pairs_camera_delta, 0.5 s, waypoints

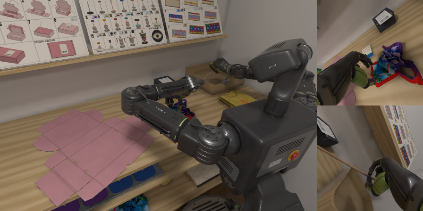R 363 -245 1332, -16 8 99, -66 -75 -5, 0, tips 20 36 107, 21 52 108, 7 45 63, -10 42 56, -22 42 51. L 87 12 1086, -3 82 57, 63 46 -62, 40, tips 15 -19 124, 24 -75 125, 6 -75 125, -10 -40 66, -22 -39 59. Base. Camera 1466, 2 -82 -57

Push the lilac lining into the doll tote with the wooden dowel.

R: position x=-1 y=+2 z=-5 rotation rx=+0.1 ry=+0.1 rz=+0.1 thumb thumb_x=+2 thumb_y=+8 thumb_z=-4 index index_x=-1 index_y=-8 index_z=-5 middle middle_x=+0 middle_y=+0 middle_z=+0 ring ring_x=+0 ring_y=+0 ring_z=+0 little little_x=+0 little_y=+0 little_z=+0 | L: position x=+28 y=-46 z=+43 rotation rx=+0.1 ry=+0.1 rz=-0.2 grip=-1 thumb thumb_x=+0 thumb_y=+1 thumb_z=+0 index index_x=+0 index_y=+0 index_z=+0 middle middle_x=+0 middle_y=+0 middle_z=+0 little little_x=+0 little_y=+0 little_z=+0 | base forward=+0 left=+0 turn_left=+0.0
